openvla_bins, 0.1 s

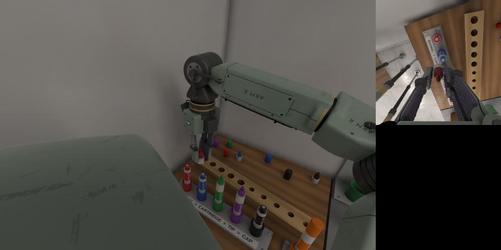R 37 85 531, 0 86 51, 82 -29 48, 22. Base. Camera 1364, 0 -85 -52

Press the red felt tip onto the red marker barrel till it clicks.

118 129 142 128 128 128 27 128 128 128
